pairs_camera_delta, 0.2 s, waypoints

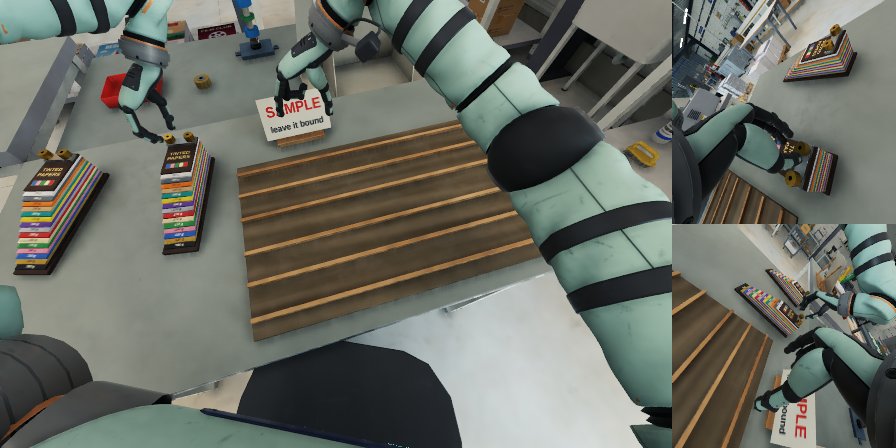R -56 -199 423, 3 48 88, -100 3 2, 50, tips 13 -3 104, 12 82 105, 5 36 62. L -341 -184 473, 3 49 87, 48 -77 42, 22, tips 13 -22 104, 20 -57 105, 5 -57 105. Base. Head 9 49. Camera 423, -3 -48 -87

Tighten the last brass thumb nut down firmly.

R: position x=+0 y=+0 z=-1 grip=-1 thumb thumb_x=-1 thumb_y=+1 thumb_z=+0 index index_x=+0 index_y=+0 index_z=+0 middle middle_x=+0 middle_y=+1 middle_z=-1 | L: position x=+0 y=+0 z=-1 thumb thumb_x=+0 thumb_y=+0 thumb_z=+0 index index_x=+0 index_y=+0 index_z=+0 middle middle_x=+0 middle_y=+0 middle_z=+0
